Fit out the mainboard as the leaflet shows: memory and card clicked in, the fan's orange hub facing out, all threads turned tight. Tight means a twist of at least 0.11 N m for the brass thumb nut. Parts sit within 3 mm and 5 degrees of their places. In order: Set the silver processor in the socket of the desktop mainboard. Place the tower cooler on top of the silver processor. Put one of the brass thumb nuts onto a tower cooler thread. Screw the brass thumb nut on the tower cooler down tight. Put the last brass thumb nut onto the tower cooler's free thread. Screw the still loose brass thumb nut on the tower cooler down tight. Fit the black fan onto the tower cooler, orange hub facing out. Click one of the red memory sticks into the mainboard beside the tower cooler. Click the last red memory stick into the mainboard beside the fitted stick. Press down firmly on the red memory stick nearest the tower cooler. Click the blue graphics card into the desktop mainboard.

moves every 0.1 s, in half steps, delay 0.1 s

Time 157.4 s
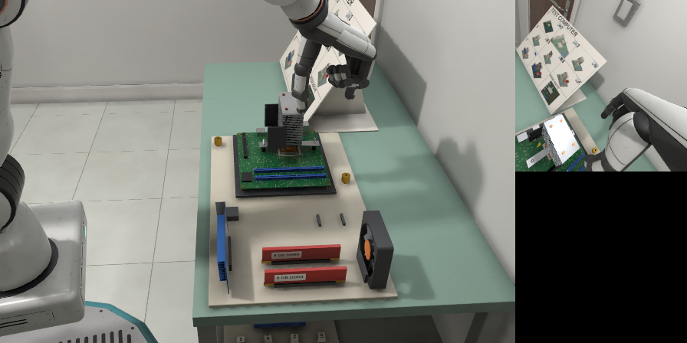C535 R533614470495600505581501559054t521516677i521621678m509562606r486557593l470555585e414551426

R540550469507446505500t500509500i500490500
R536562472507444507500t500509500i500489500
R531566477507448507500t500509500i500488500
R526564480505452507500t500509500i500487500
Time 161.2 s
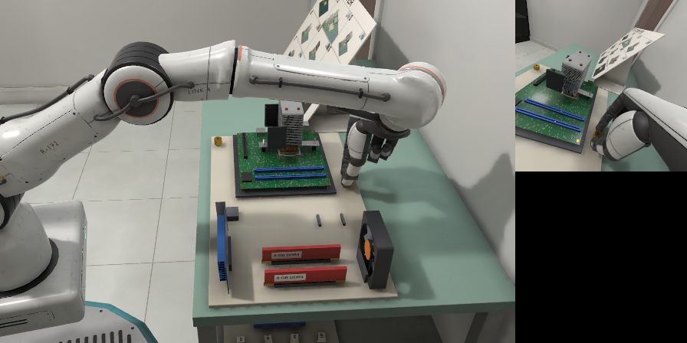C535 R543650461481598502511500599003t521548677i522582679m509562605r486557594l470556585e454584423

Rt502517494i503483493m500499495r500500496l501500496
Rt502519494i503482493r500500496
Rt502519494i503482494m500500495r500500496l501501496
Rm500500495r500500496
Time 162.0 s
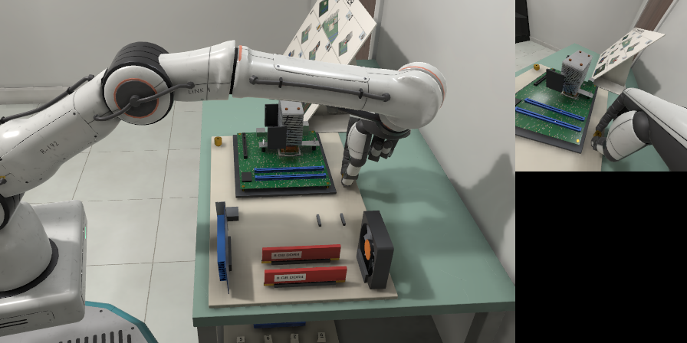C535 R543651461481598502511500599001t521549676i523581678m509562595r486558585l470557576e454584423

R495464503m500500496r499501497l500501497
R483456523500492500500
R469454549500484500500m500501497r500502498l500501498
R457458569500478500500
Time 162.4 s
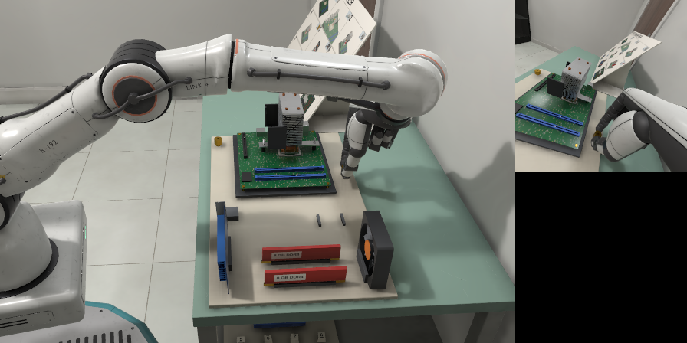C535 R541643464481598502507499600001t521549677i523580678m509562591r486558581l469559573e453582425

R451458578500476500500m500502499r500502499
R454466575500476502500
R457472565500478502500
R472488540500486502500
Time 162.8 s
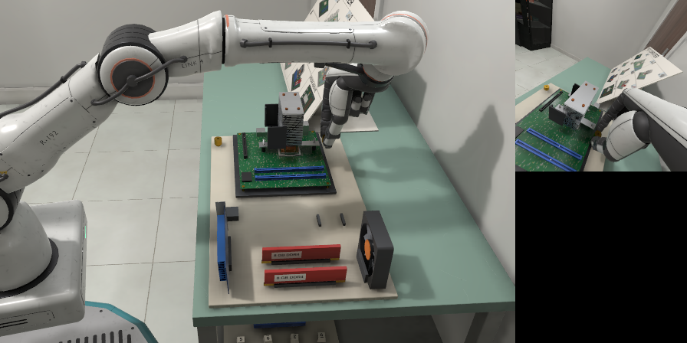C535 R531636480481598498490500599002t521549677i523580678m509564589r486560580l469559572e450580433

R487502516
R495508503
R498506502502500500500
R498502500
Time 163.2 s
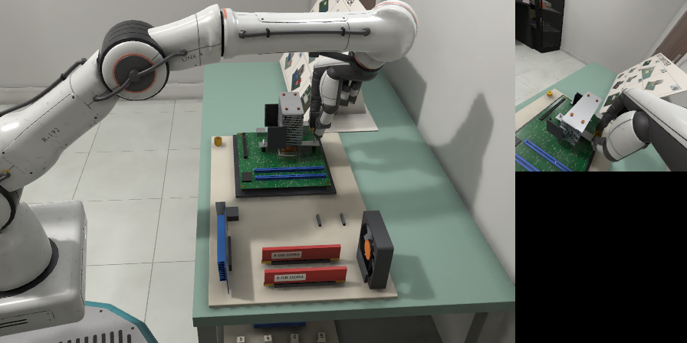C535 R529636484481598497485500599002t521549676i523580678m509564589r486560580l469559572e450580434

R498502500
R498502500
hold
R498500500
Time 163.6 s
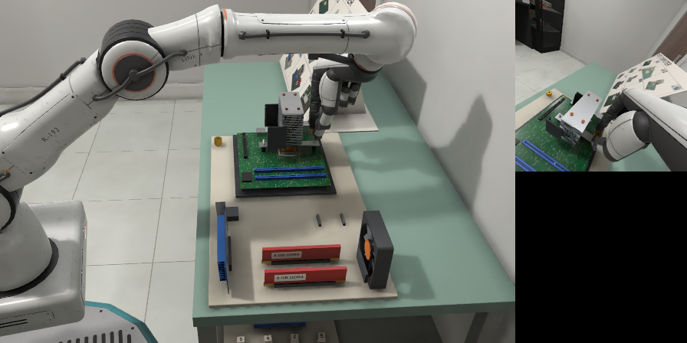C535 R529637484481598498485500599002t521549677i523580678m509564589r486560580l469559572e450579434

hold
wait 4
R498498500500498500500
hold
hold
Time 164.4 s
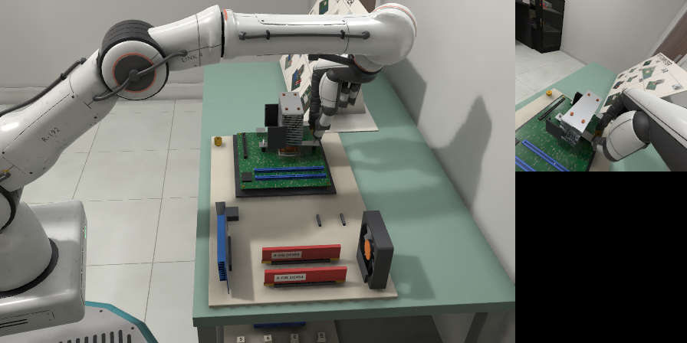C535 R529637484481598497484500599002t521549676i523580678m509564589r486560580l469559572e450580434

hold
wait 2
R498504500
R496508499
R496508499
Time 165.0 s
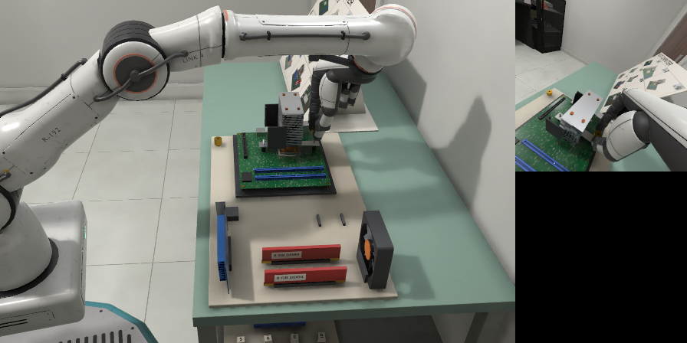C535 R528638484481598497484500599002t521549677i523580678m509564589r486560580l469559572e450580434

R498506500
hold
hold
hold
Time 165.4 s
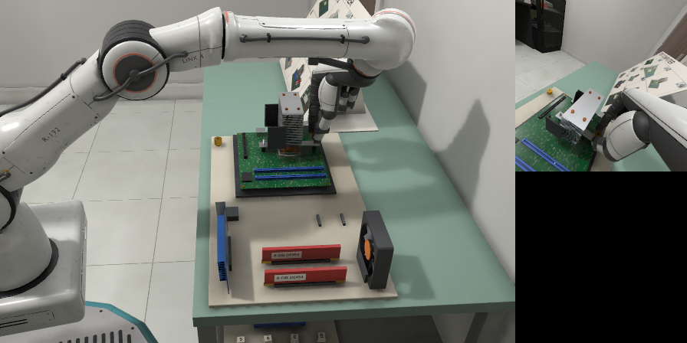C535 R528639484481598497484500599002t521549677i523580678m509564589r486560580l469559572e450580434

R498504498
R498510498500504500500
R498508498500524500500
R498502498500544498500
R499498496500552498500
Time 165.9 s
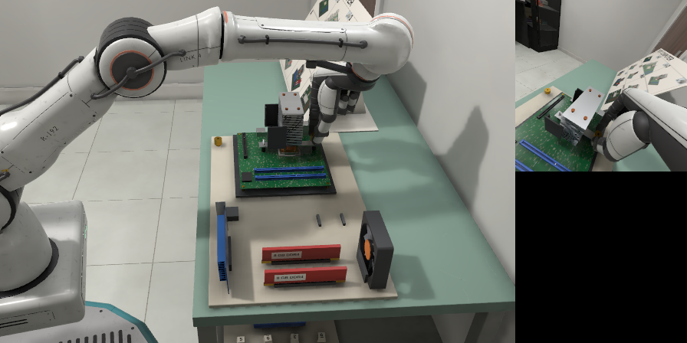C535 R528641484480598499496500600003t521548677i523580678m509564589r486560580l469559572e445573432

R499498496500554498500
R499498496500554498500t504519494i503483494r499501499
R499498496500552498500t503515496i502487496
R498498498501534496500t501505499i501496499r500500499
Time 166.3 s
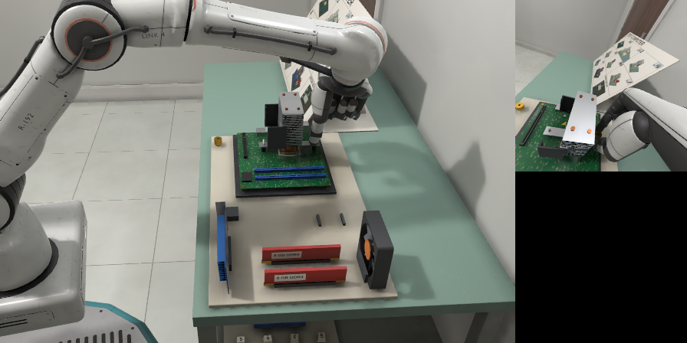C535 R529641484481598507535500594003t521548676i523580678m509564589r486561579l469559572e432562430

Rt500499500i500501500r501499500
Rt500499500
Rt500499500i499502500
Rt500498500i499502500
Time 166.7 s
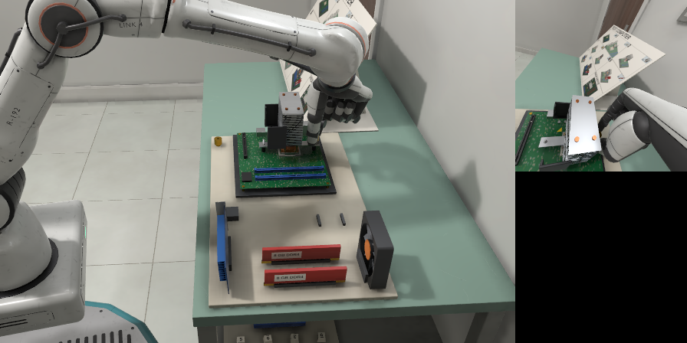C535 R529641484483598509544500590006t520546677i523582678m509564589r486560579l469559572e430560429

Rt500495500i499507500m500499502r500500502l500499502
Rt501489500i499512500m500501505r499499505l500499504
Rt501486500i499516500m499500507l501497508
Rt501484500i500518500m499499505r500498509l501499506
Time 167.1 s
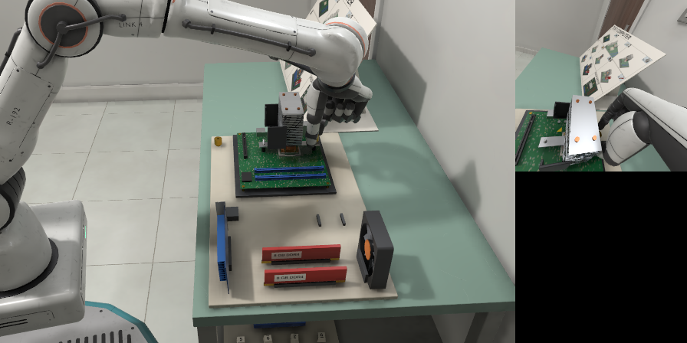C535 R529641484483598509544500590023t521535677i522594678m509564595r486559584l469557576e430560429

Rt500484500i500518500m500496507l500499503
Rt500483500i500517500m500498506r500501505l500500502
Rt500483500i500517500m500500507r500500503l500500502
Rt500483500i500517500r500500503l501500502
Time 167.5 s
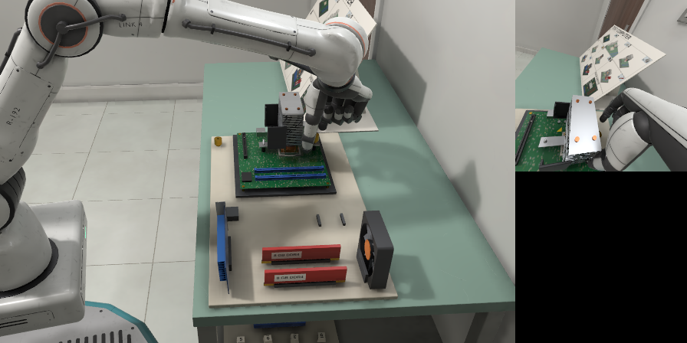C535 R529641484483598509544499590054t521514677i522618678m509561603r486558592l469557581e430560429

Rt501481499i500517499r500499502l501500502
Rt501480499i499513500l501500502
Rt501486499i500507500
Rt500499500l500499502
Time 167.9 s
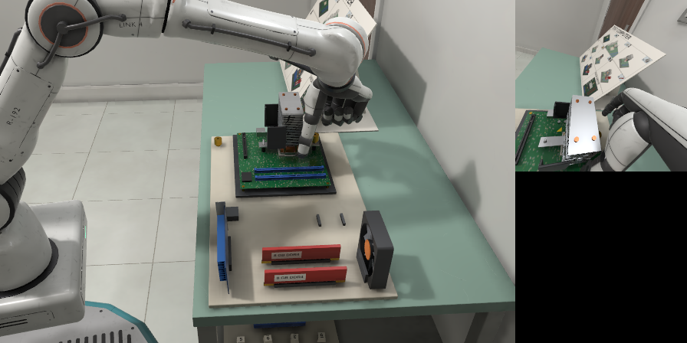C535 R529641484483598509544500590088t521490676i521637678m509562605r486557594l470556583e430560429

Rt500505500
hold
R498496498t500502500
R497494493500494500500
R498492489500490500500
R498492487500488498500
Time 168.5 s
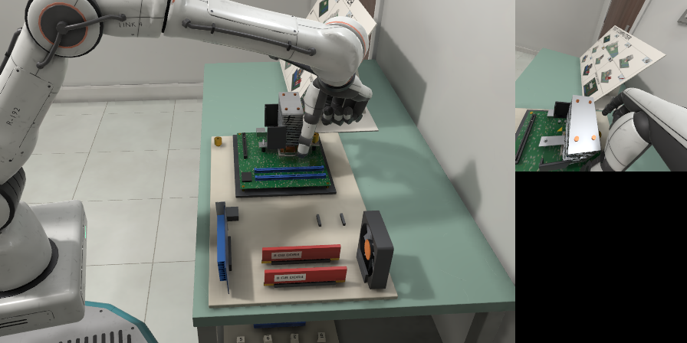C535 R529640483483598508542500591083t522496676i521637678m509562605r486557594l469555585e430561429

R498490487500486498500
R498490487500486500500
R498494487500488500500
R498496487500488500500
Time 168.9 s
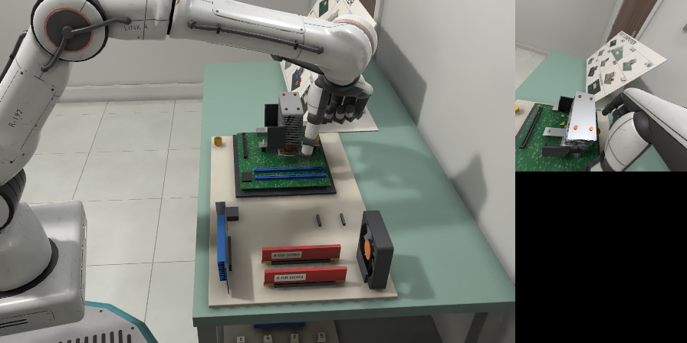C535 R529639481484598507533499595082t522496676i521637678m509562605r486557594l469555585e433562428

R496494487498488498500
R498496487498488498500
R498496487500488500500
R499500486500486500500
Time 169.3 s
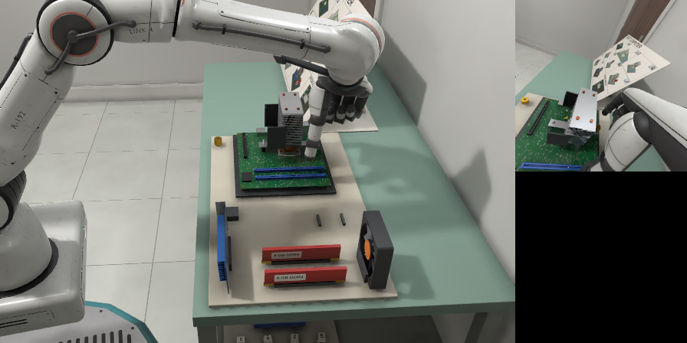C535 R528638478485599505524499597082t522496676i521637678m509562605r486557594l469555585e435563428

R496500487500486500500
R496500489500488500500
R498502487498488498500
R498504487498488498500
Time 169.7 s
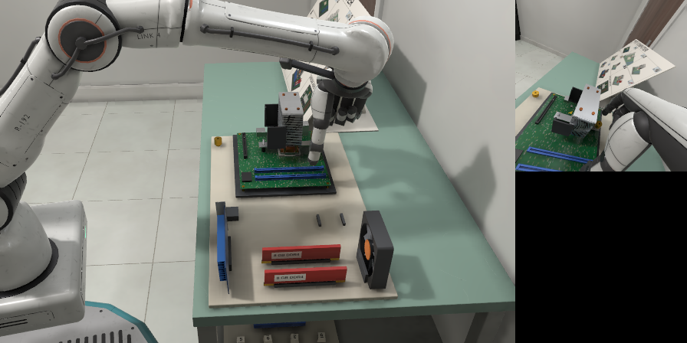C535 R528638475485599503514499599082t522496676i521637678m509562605r486557594l469555585e437565427

R496504487500488500500
R496504487500486500500
R498504487498488498500
R499504492498494500500
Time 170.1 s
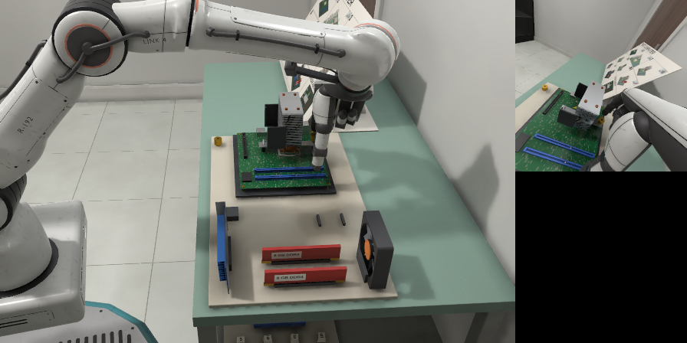C535 R528640473486599501504499600082t522496676i521637678m509562605r486557594l469555585e439567427

hold
R498498500
hold
hold
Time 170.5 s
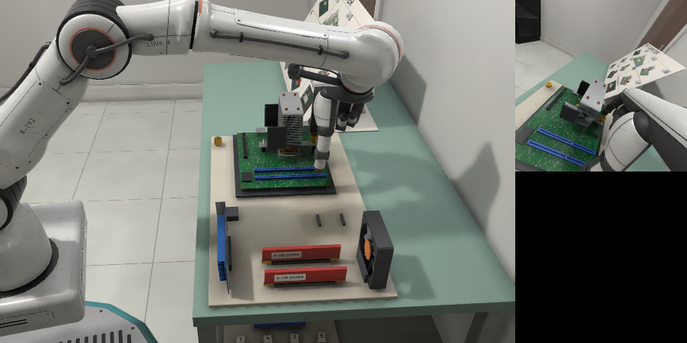C535 R528640472486599500503500600082t522496676i521637678m509562605r486557594l469555585e439567427

hold
R497498493502498498500
R498496487
R505496487
R512498488
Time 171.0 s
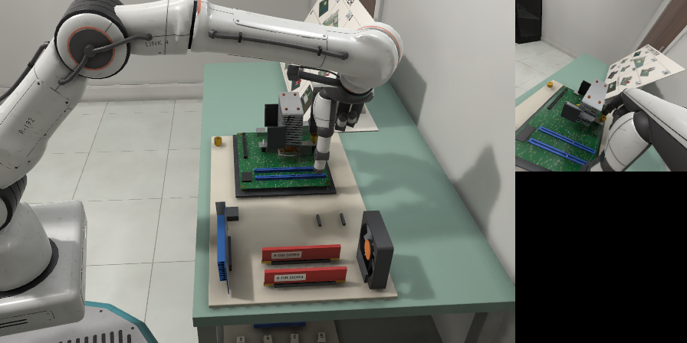C535 R528640470487599501502499600083t522496676i522637678m509562605r486557594l469555585e439567426

R513500486
R509500485
R507500483
R504498480i500495501
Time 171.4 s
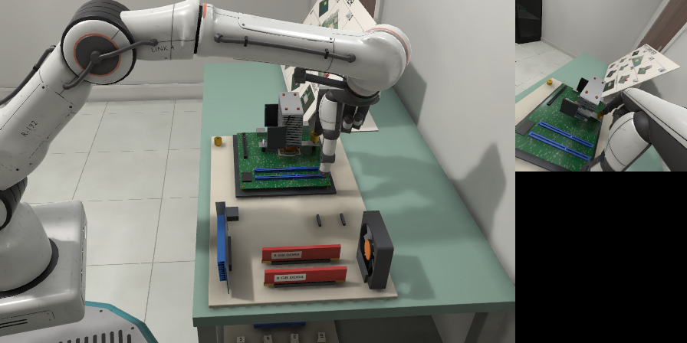C535 R531640468487599501502499600085t522496676i521641677m509562605r486557594l469555585e442570426

R498498477i500494501
R494498479i501493501
R489498482i502492502
R484500485
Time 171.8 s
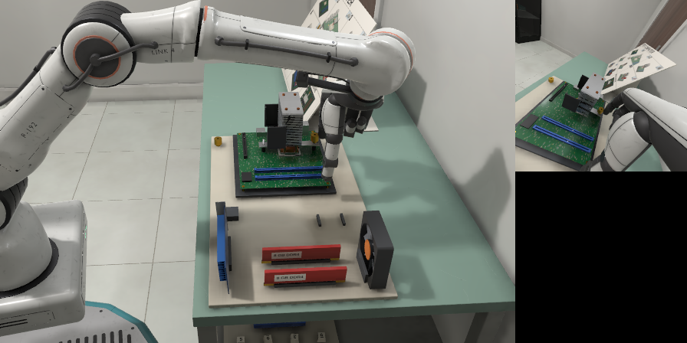C535 R531640464487599501503499600083t522496676i520637677m509562605r486557594l469555585e441569424

R481500490i502497501
R480498496
R480498500i503501500
R479498502i501503500
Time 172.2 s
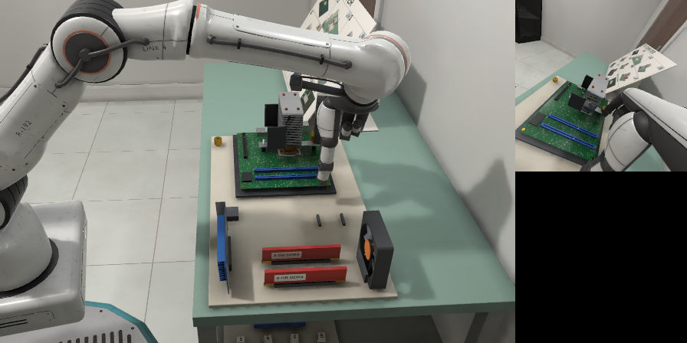C535 R528640462487599501503499600081t522496676i521633679m509562605r486557594l469555585e438566423

R484498507i500504499
R486498512i499504499
R489500516i499505499
R492500519i500507499
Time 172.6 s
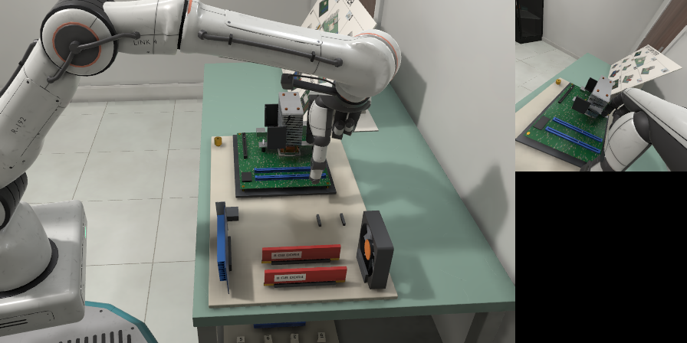C535 R525640464487599501502499600080t522496676i522632679m509562605r486557594l469555585e436564424

R498498522i499508498
R504498521i499507498
R509498518500500500500
R512498512i498504499
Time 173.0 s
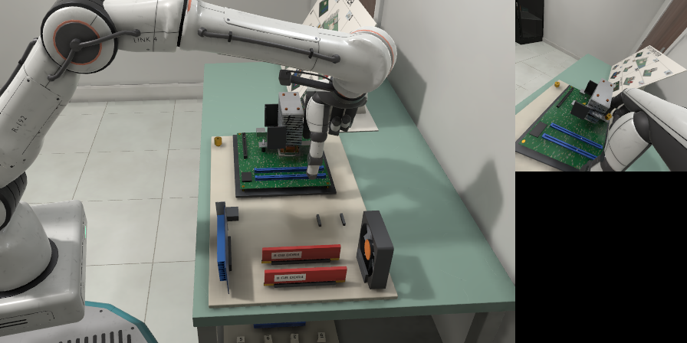C535 R525640468486599501501499600084t522496676i522639677m509562605r486557594l469555585e437565426

R513498508
R513498505i500497501
R514498499
R513498494i501496501
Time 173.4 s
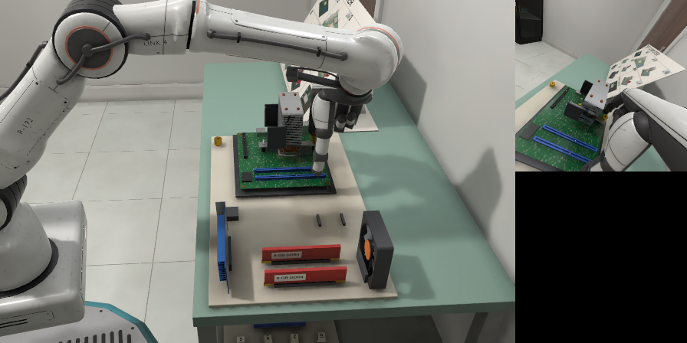C535 R528640470486599501502499600084t522496676i521640677m509562605r486557594l469555585e440568426

R514498490
R511498486i500496501
R508500481
R504498478i500494501
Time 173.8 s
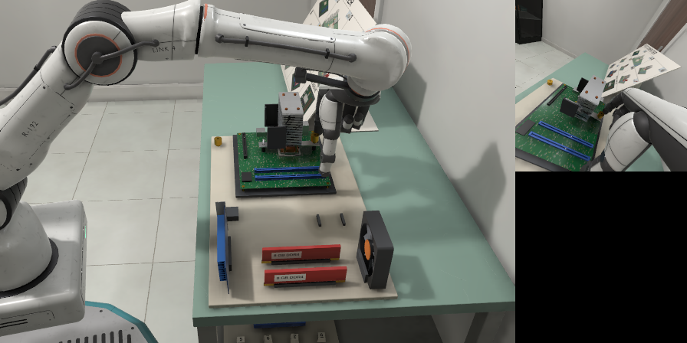C535 R531640468486599501501499600085t522496676i521641677m509562605r486557594l469555585e442570426

R500498478i500492501
R494500479i501491502
R487500481i502492502
R484498485
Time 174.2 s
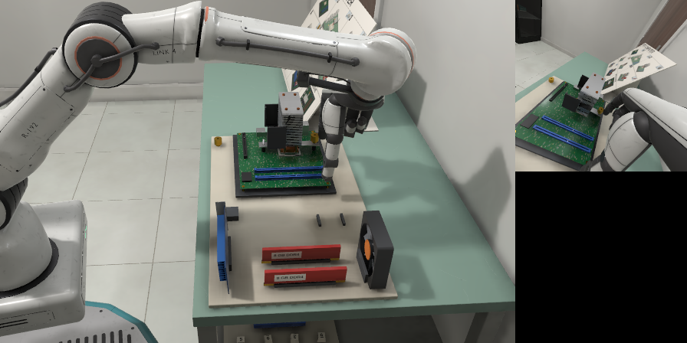C535 R531640464486599501502499600082t522496676i520635678m509562605r486557594l469555585e441569424

R483498491i502499501
R481498494i503500500
R480498498i501503499
R481498503i500504499
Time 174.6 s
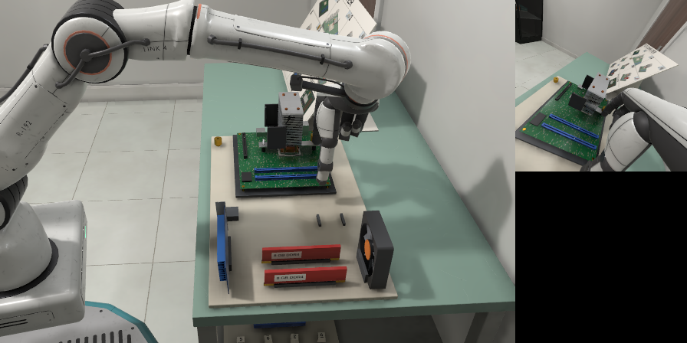C535 R528640462487599501502499600081t522496676i522633679m509562605r486557594l469555585e438566423

R484500507i499504499
R488498512
R488498518i500505499
R492500521i500507499
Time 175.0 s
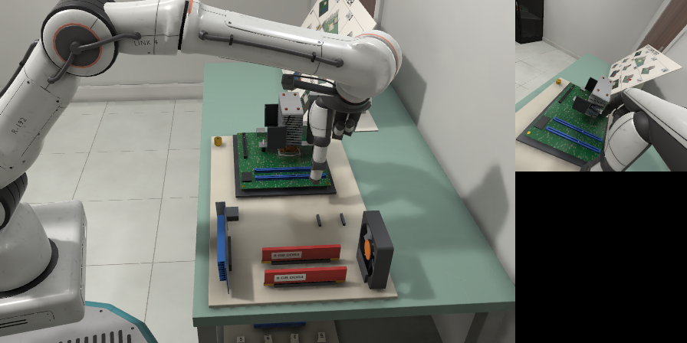C535 R525640464487599501502499600080t522496676i521631679m509562605r486557594l469555585e436564424

R498500522i499509499
R503498519i499508499
R507498518i498507498
R512498514
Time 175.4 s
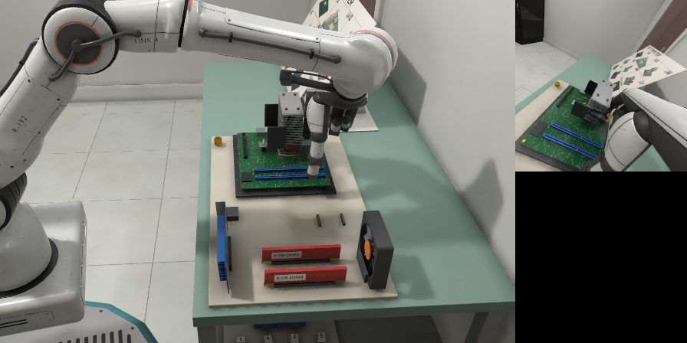C535 R525640468486599501501499600084t522496676i522639678m509562605r486557594l469555585e437565426

R515498509i499501500
R513498505i500497501
R514498501i501495501
R515498497
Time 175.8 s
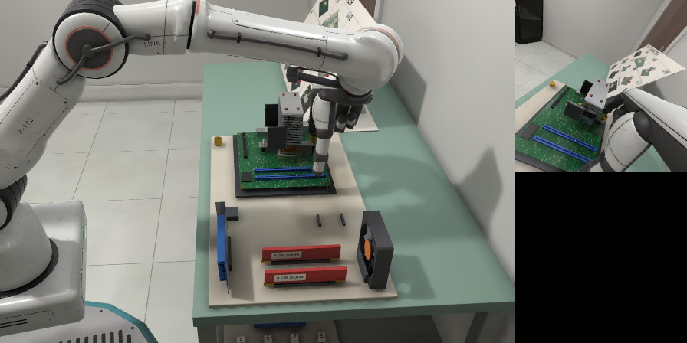C535 R528640470486599501502499600084t522496676i521640678m509562605r486557594l469555585e440568426

R514498490
R511498484i500497500
R508500481i500496501
R502500480i500495501
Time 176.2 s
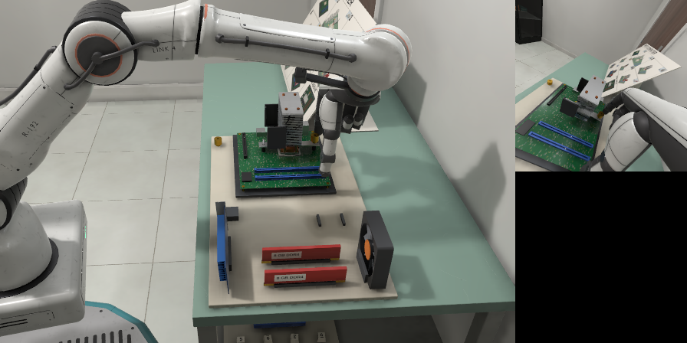C535 R531640468486599501502499600084t522496676i521640677m509562605r486557594l469555585e442570426

R498498479i500494502
R494498479i501492502
R490500480i502491502
R486500485i503492502
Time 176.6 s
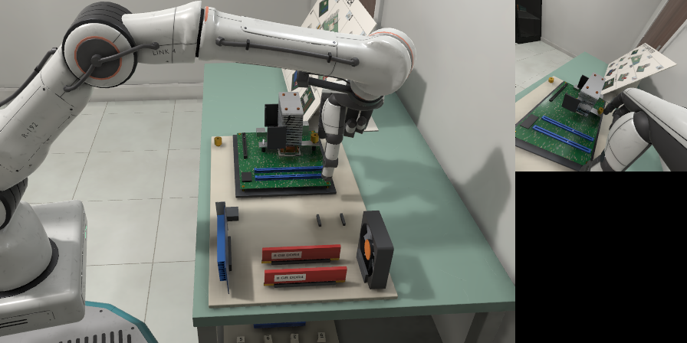C535 R531640464486599501503499600083t522496676i519637678m509562605r486557594l469555585e441569424

R487498492
R492498497i503499501
Ri501503499
Ri500504499
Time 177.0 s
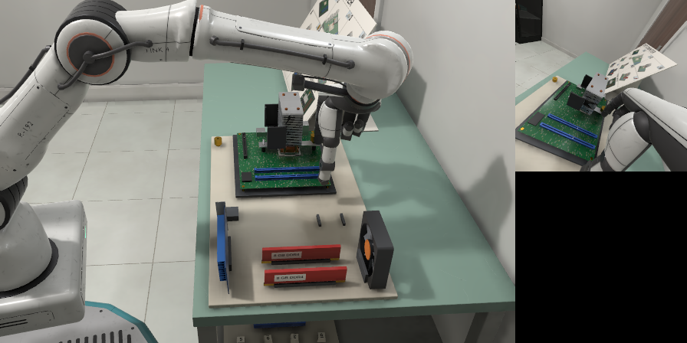C535 R530640463486599501502499600080t522496676i522632679m509562605r486557594l469555585e440568424

Ri499505499
R492498499
R484498497i499505499
R480498500i500505499
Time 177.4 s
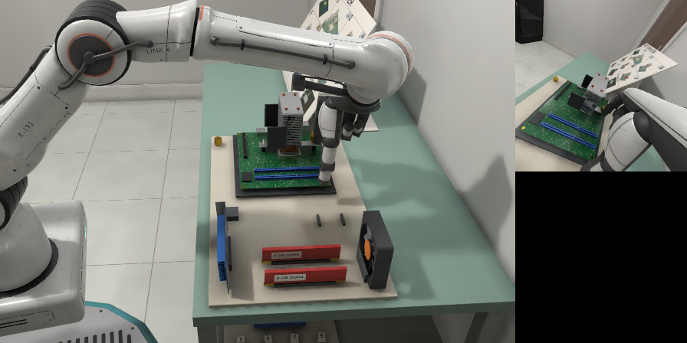C535 R529640462486599501502499600081t522496676i521634679m509562605r486557594l469555585e439567423

R481498505i500505499
R484498509
R485498514
R488498518i501507498
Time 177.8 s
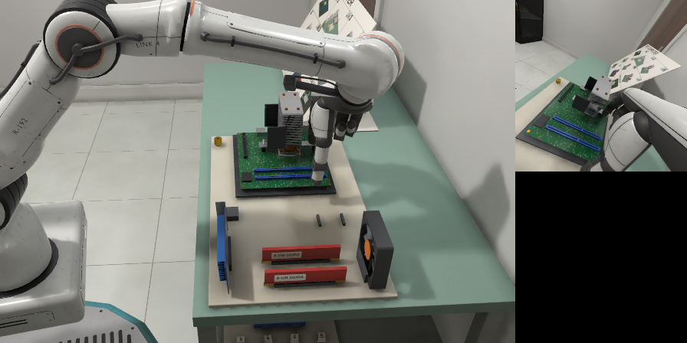C535 R526640463487599501502499600081t522496676i520633679m509562605r486557594l469555585e436565424

R492500523
R498500524i501511497
R502498521i499509498
R507498516
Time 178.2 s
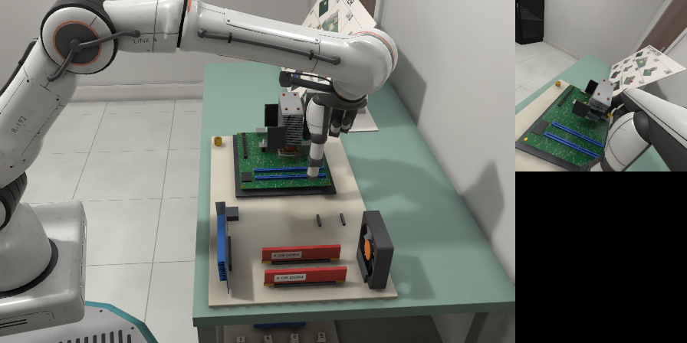C535 R524640467486599501501499600084t522496676i523640677m509562605r486557594l469555585e436565425

R510498512i499499501
R513498508i500495501
R513498505i500494501
R514498501i500496501
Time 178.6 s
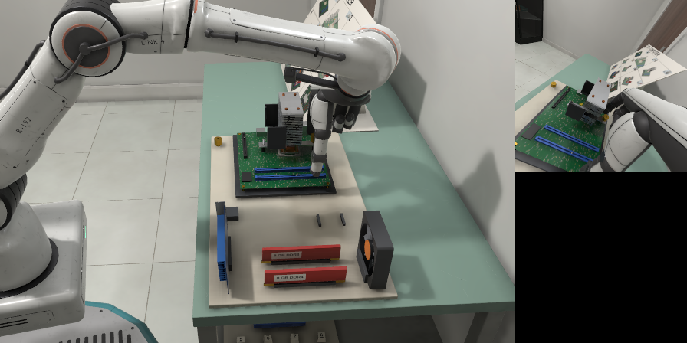C535 R527640470486599501502499600084t522496676i522640677m509562605r486557594l469555585e439567426

R515500495
R514498488i500497501
R511498486
R507498483i500495501
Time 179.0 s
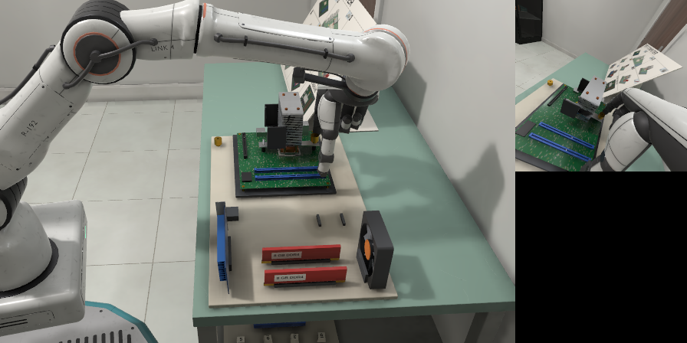C535 R530640469486599501502499600084t522496676i521640677m509562605r486557594l469555585e442570426

R504498480i500494501
R498498477i500493501
R494500479
R487500481i502493502
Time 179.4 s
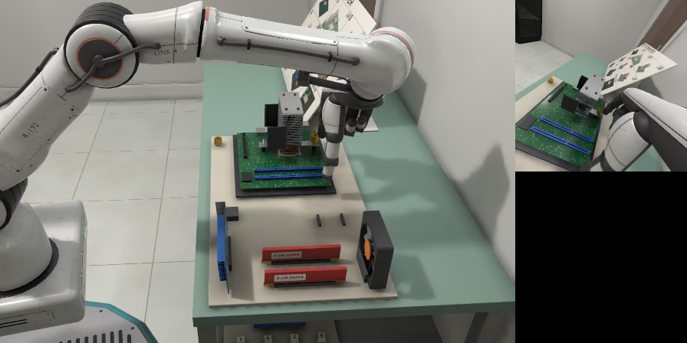C535 R531640465486599501502499600083t522496676i519638677m509562605r486557594l469555585e442570424

R484498485
R481498490
R481498494i503500500
R482498499i501503499
